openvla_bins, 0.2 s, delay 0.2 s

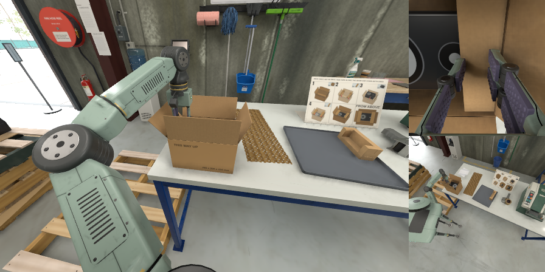R -90 -49 581, 1 81 59, -99 -8 12, 30. Base. Head -12 35. Camera 457, 0 -82 -57

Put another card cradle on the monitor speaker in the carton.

130 122 123 128 128 128 64 128 128 128 128 128
